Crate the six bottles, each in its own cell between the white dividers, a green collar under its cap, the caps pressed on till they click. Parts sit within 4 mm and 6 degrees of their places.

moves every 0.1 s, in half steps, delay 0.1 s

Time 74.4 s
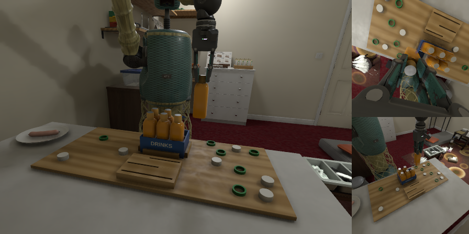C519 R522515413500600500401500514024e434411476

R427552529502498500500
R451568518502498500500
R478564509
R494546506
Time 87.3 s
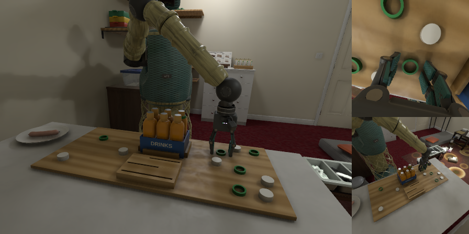C519 R547583407500600501402500521056e467451457

R500500500
R502500500500500500460
R502500500500500500460
R500500502500500500460
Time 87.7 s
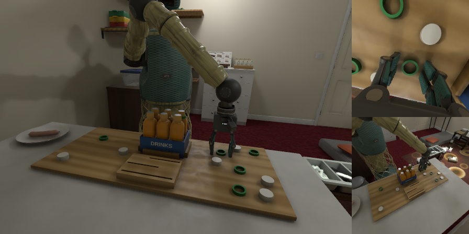C519 R547584407500600501402500521056e467452457

R500498502500500500460
hold
R500500500
hold
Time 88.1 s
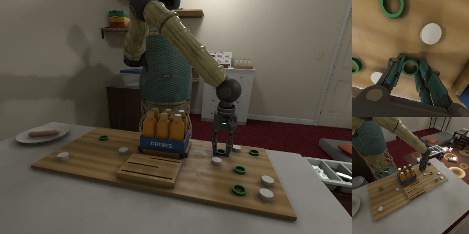C519 R547583407500600501402500521034e468451457

hold
hold
R500478500
R498452500
R490424500e473454513
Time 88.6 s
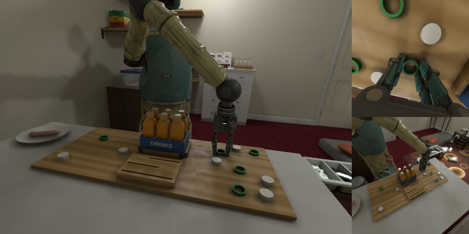C519 R547582407500600501402500521034e467450457

R480410499e461446516
R466402496e453440518
R456406498e447440520
R444412497e439442519
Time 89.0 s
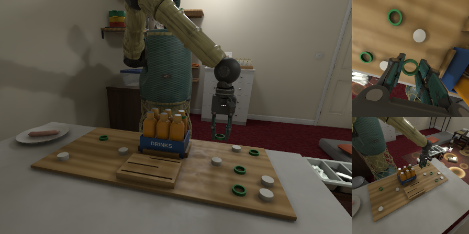C519 R543564407500600500402500521034e460439461

R436420497e435446519
R426426495e429450519
R420434494e425456521
R412446494e423462521
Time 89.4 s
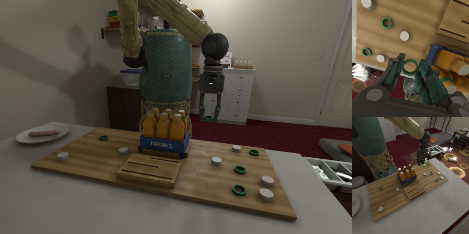C519 R530546406500600500402500521034e446426465

R408458494e423468519
R410478494e429478513
R420500494e442490507
R450518498e466502498
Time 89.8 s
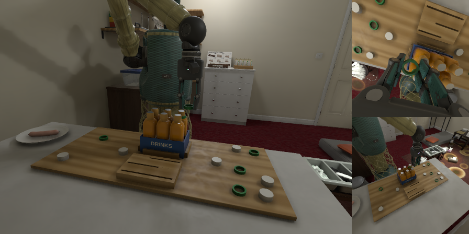C519 R511537405501600500402500521034e429419469

R476526499e488508493
R492520500e500506496
Re502502498
hold
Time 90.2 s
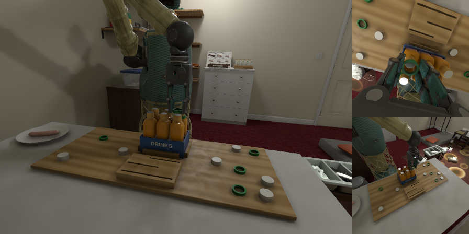C519 R504542405500600501402500521034e425420469

hold
R502504500
R500510500
R500516500
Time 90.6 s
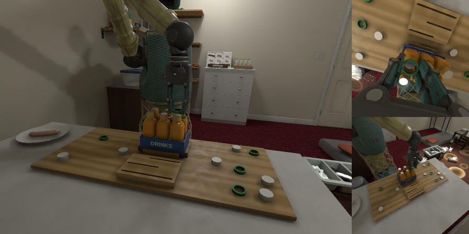C519 R504542405500600501402500521034e425420469

R500518500
R502522500
R502524502
R502524502e502512490
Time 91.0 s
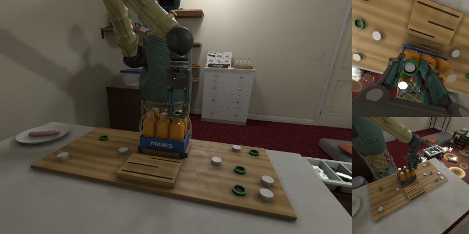C519 R504546405500600501402500521034e426422467

R500522500
R500514500
R500506500500500500510
R500500500500500500507
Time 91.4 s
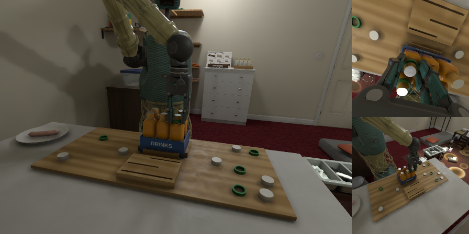C519 R504551405500600501402500521035e427424465

hold
hold
hold
hold
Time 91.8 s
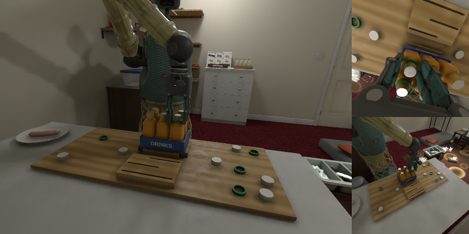C519 R504551405500600501402500521042e427424465

R500474500
R498452502
R482440509e471470525
R459446516500500500514e453468530
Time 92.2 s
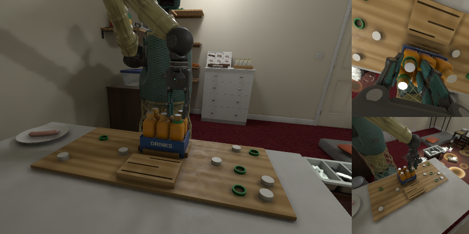C519 R503544405500600501402500521042e426421467

R427460523e432466535
R406476532e420468538
R396490535e414476538
R394500535e416482536
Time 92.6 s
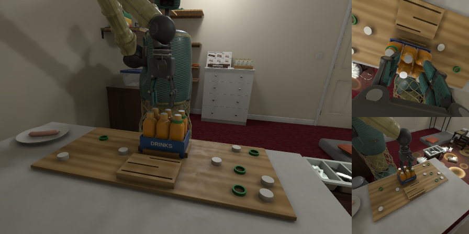C519 R484537412501600500402501521056e407413477

R394510533e418486534
R394516535500500502500e422492534
R396524535e424496533
R398528535e428500533
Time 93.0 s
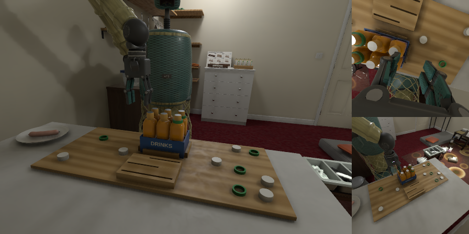C519 R464539418500600500402500521056e394411483

R400536533e433506529
R402544532e437510525
R409552530e445514520
R413560530e451518512
